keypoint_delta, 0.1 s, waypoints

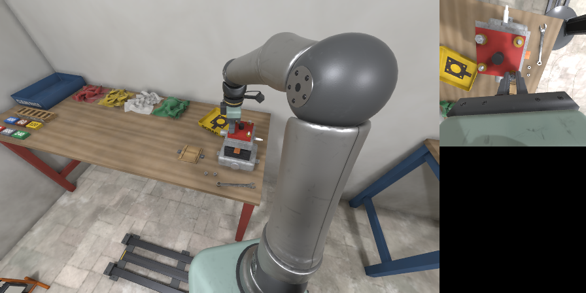R 47 460 505, 0 100 0, -1 0 -100, 12. Head -10 48. Camera 680, 0 75 66, 100 0 0

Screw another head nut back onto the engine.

R500500500509500486491500514 E499500
